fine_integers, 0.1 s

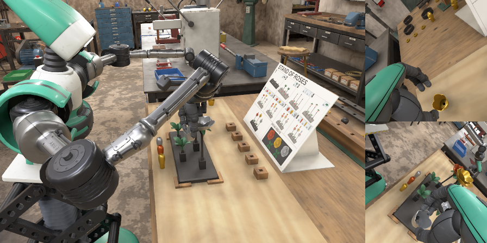R 450 -208 236, 0 -1 -100, -20 98 -1, 30, tips 15 25 124, 24 70 125, 6 69 125, -10 42 59, -22 41 53. L 651 465 88, 0 0 -100, -100 -6 0, 43, tips 15 -18 125, 24 -76 126, 6 -76 125, -10 -40 66, -21 -39 59. Base. Camera 360 -895 598, 9 89 -44, 99 -12 -4
45029,-20832,23572,-3148,31235,-88,2985,1521,2460,12442,2385,6980,12514,602,6910,12488,-1038,4173,5909,-2165,4053,5340,65123,46508,8796,-22848,21517,21,4318,1497,-1762,12450,2392,-7583,12572,623,-7577,12508,-1010,-4030,6589,-2112,-3915,5940,0,0,0

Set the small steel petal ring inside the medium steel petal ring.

47536,-17240,25744,-2644,31243,46,1505,1526,2990,12306,2349,6668,12448,598,6692,12425,-1061,4197,5895,-2101,4047,5368,65119,46521,8815,-22846,21520,9,4325,1514,-1769,12452,2389,-7588,12570,619,-7623,12541,-1017,-4021,6593,-2082,-3912,5935,-9,-4,0
